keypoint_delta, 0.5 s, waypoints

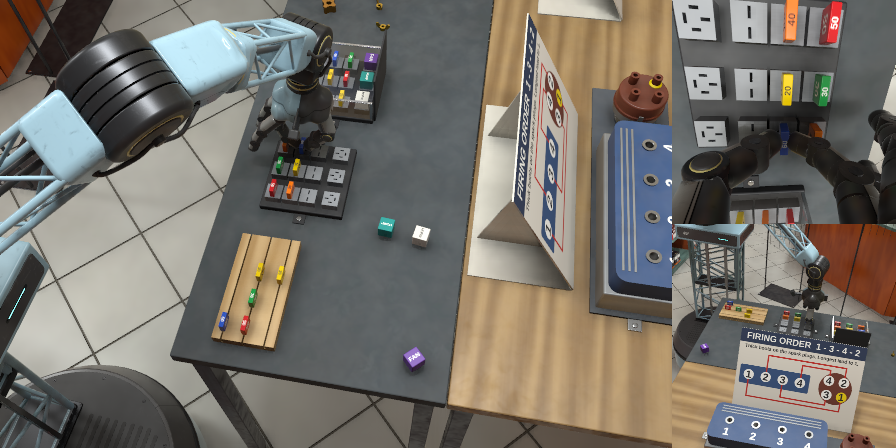R -128 1119 878, -9 100 2, -98 -10 20, 3, tips 0 -14 175, 30 95 176, 0 12 178, -30 95 176. Camera 1177, -5 85 52, 100 5 0

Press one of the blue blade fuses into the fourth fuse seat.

R495473455506502499494500502t500496500i500507497m500504500r500507497
